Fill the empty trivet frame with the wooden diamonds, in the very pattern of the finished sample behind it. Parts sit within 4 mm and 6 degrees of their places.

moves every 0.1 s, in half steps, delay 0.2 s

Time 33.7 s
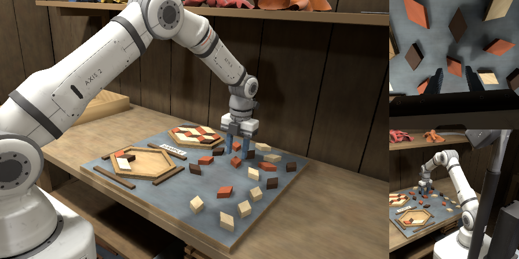C522 R539612471500600500582500442045e479504418

R500516500
R498508501
hold
hold
R500498500500500500460
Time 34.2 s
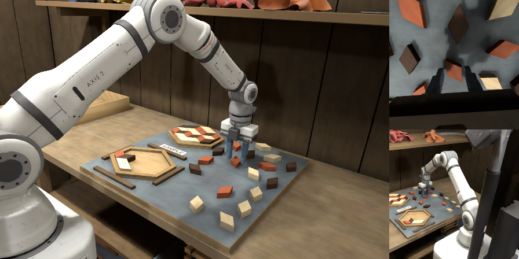C522 R539617471500600500582500443041e481506419

hold
hold
hold
hold
hold
R499496498
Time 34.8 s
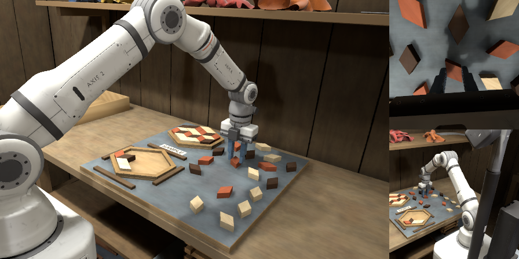C522 R539617471500600500582500443030e481506419

R499482498
R497464499
R488456499
R471458496
R444470493498502501500
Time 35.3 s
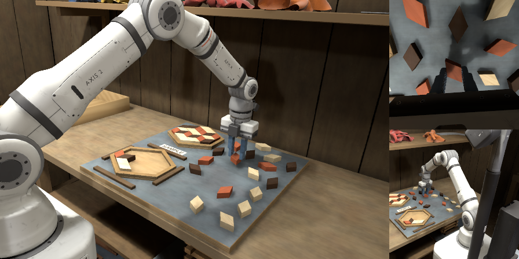C522 R538612471500600500582500443030e480504419

R421482492
R403492490
R393498488
R388498486501502502500
R386500487
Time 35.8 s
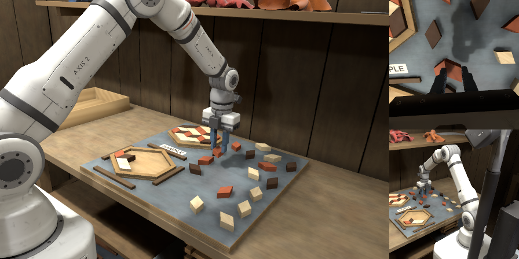C522 R524607469500600500582500442030e470494416

R387500489501502502500
R387500489500502500500
R388500488
R388500486
R388500486499502503500
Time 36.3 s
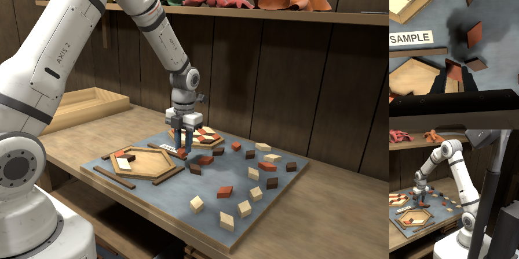C522 R492607466501600500581500441030e455483413

R388498488
R396500489
R409504489500502500500
R430510493
R452512496
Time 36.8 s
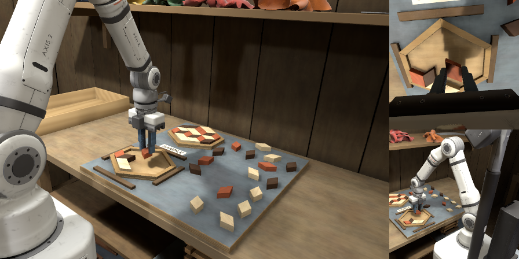C522 R464607462500600500580500440030e441476409

R475508498
R491502500501500502500
hold
hold
R502504499
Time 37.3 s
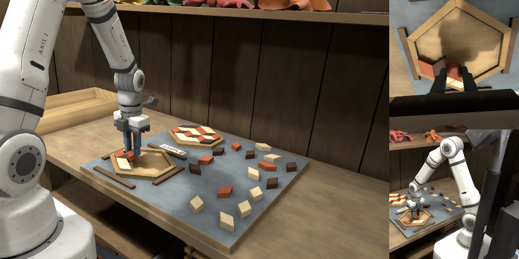C522 R456609461500600500580500439030e436475410

R500510500
R498516501
R496518502
R496518500
R497518499500500500510
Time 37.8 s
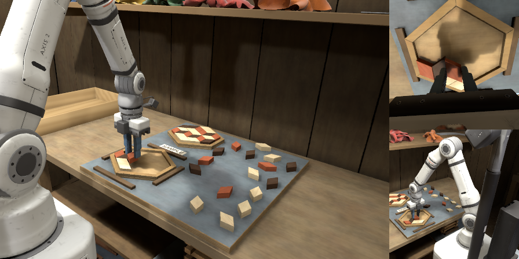C522 R456611461500600500580500439030e436476411

R500510500500500500507
R500504500
hold
R499498498500500500508
R500488500
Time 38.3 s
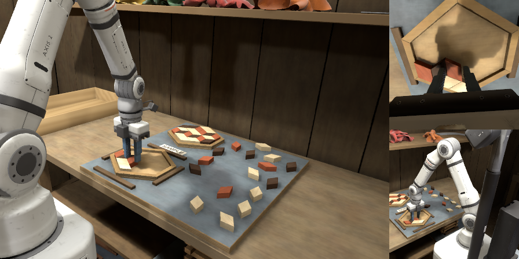C522 R455614462500600500580500439037e437478413

R502480499
R509476491
R520478477
R541484459
R557490443500498500500
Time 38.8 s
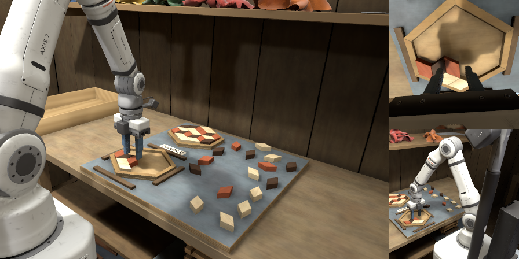C522 R456611461500600500580500439045e437476411

R569496430
R576498423499498498500
R579500419499498498500
R580500416499496498500
R580500416
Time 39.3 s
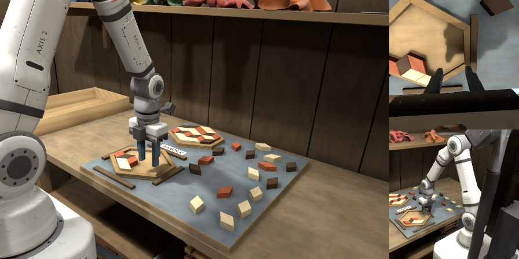C522 R470609446500600500580500440045e442473402

R581500418
R581500418499498498500
R579500419499496498500
R575502423
R568508433498498501500
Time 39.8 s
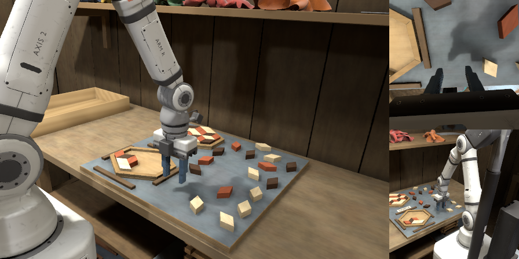C522 R492609423500600501582500442045e451472392

R552514450
R537518465
R518512483499498498500
hold
R500500500499500498500
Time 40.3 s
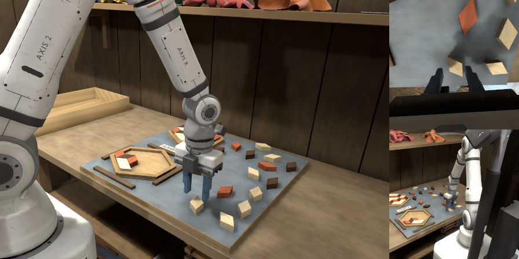C522 R505611411499600500583501444045e460475386

hold
hold
R498514501
R498526501500500500496
R498528501
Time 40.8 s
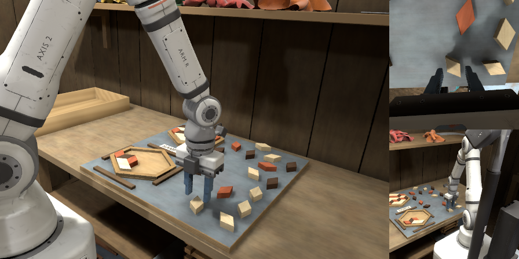C522 R506612410500600500583500444045e461475386

R500518500
hold
hold
hold
R500500500500500500460
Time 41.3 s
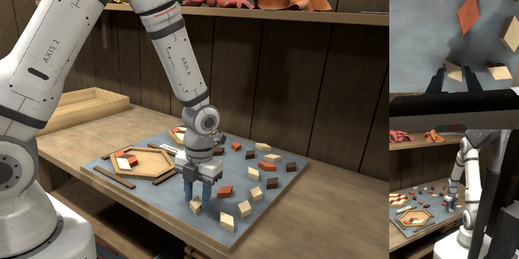C522 R505617410500600500583500444041e464477388

hold
hold
hold
R500490500
R500472500
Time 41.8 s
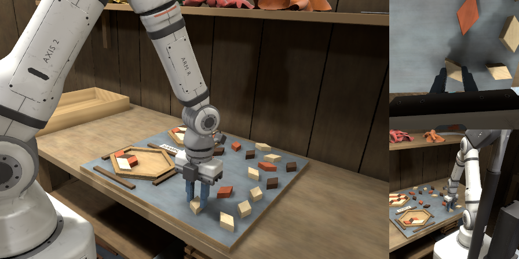C522 R506617410500600500583500444030e464477388

R495458504500496500500
R487456510500488500500
R473466523500478500500
R458478537500470500500
R443488548500464500500
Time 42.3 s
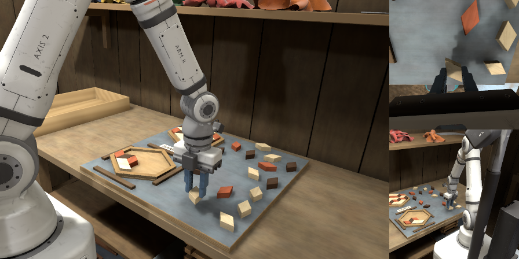C522 R504609411500600500586500449030e459474386

R434496557500462500500
R431500561501460502500
R430500563501460502500
R429500562501458502500
R428500562500458500500
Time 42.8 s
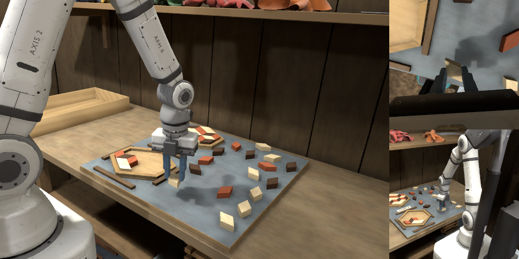C522 R489607425500600500598500479030e450471390

R429500562500460500500
R429498562501460502500
R432500558501460502500
R438504555501462502500
R449508546500466500500
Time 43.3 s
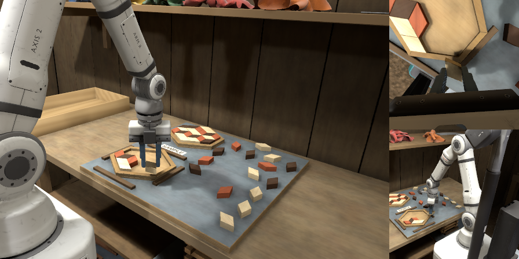C522 R473607439500600500599500511030e442471397

R464510532500472500500
R478508519503482501500
R491504509501492502500
hold
R500500500500500500500
